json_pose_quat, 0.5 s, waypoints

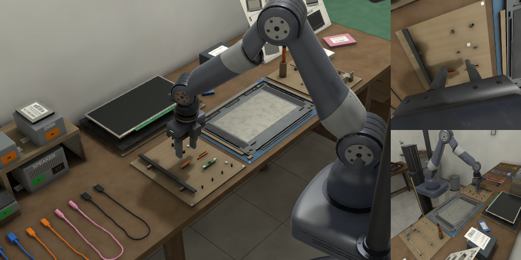R 529 123 846, 13 -2 -99, -13 -99 0, 46. Camera -264 1010 1816, 51 -61 -60, -80 -60 -7
{"arm": {"position": [0.529, 0.123, 0.846], "rotation": [0.005, 0.996, -0.066, 0.065], "gripper": 0.046}}

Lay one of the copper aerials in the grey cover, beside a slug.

{"arm": {"position": [0.518, 0.152, 0.842], "rotation": [0.006, 0.992, -0.066, 0.106]}}
